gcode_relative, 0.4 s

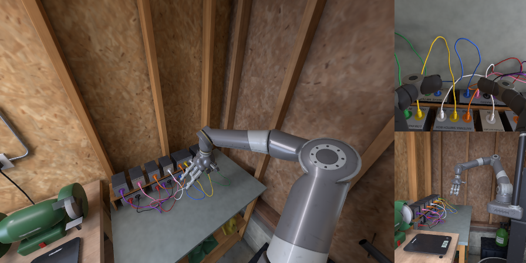R 561 56 250, 8 4 -100, -46 89 -1, 50, tips 0 -38 159, 30 125 157, 0 35 161, -30 125 157. Base. Camera 30 147 847, 86 -9 -49, -11 -99 0

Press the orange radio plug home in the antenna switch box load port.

M2
